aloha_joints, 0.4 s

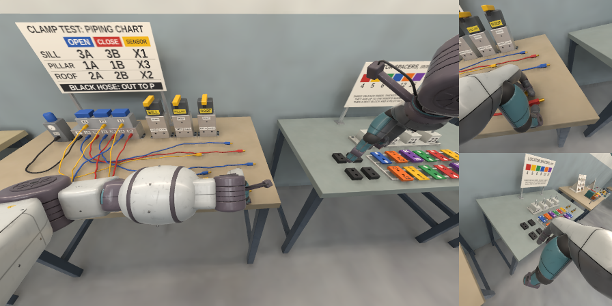R joints 126 83 -81 139 69 -104 114, 540 -392 258, 14 17 -98, 50 -86 -7, 60, tips 22 3 153, 21 113 154, 9 54 92. L joints 94 30 -89 125 24 -86 112, 609 -94 2, 10 -33 -94, -98 -19 -3, 12, tips 24 -35 133, 26 -81 135, 8 -54 93. Torso joints 420. Base. Head -4 40. Camera 227 -6 532, 76 -5 -64, -7 -100 0
[1.649, 0.524, -1.558, 2.180, 0.410, -1.503, 1.961, 0.10, 0.024, -0.035, 0.133, 0.026, -0.081, 0.135, 0.008, -0.054, 0.093, 2.207, 1.450, -1.406, 2.419, 1.196, -1.821, 1.982, 0.51, 0.022, 0.003, 0.153, 0.021, 0.113, 0.154, 0.009, 0.054, 0.092, 0.420, 0.000, 0.000, 0.000, -0.070, 0.699]

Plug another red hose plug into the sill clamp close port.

[1.647, 0.525, -1.558, 2.177, 0.413, -1.499, 1.961, 0.05, 0.024, -0.039, 0.133, 0.026, -0.076, 0.135, 0.008, -0.054, 0.094, 2.207, 1.449, -1.406, 2.417, 1.196, -1.820, 1.981, 0.51, 0.021, 0.003, 0.153, 0.021, 0.113, 0.154, 0.009, 0.054, 0.092, 0.420, 0.000, 0.000, 0.000, -0.071, 0.699]
